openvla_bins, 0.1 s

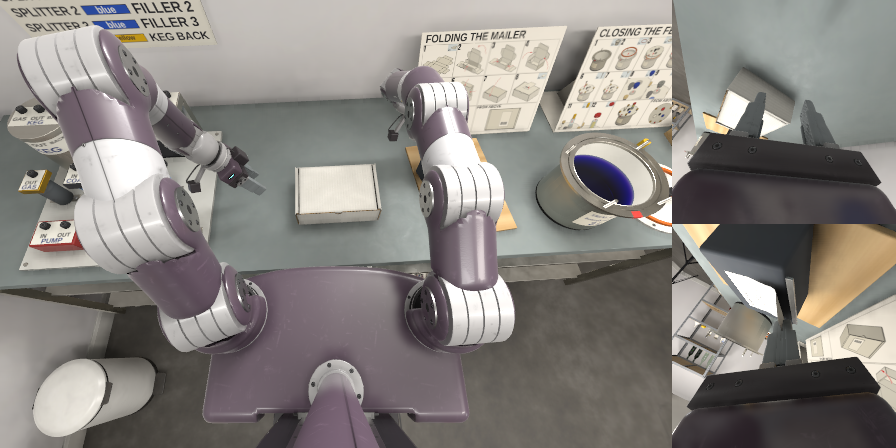R 309 -243 825, 72 43 55, -31 -50 81, 0. L -217 -113 767, 43 29 85, -47 -73 49, 50. Base. Head 0 66. Camera 778, 0 -40 -91

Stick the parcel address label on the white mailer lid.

130 126 113 135 125 129 0 128 128 128 128 128 128 135 128 128 128 128 128
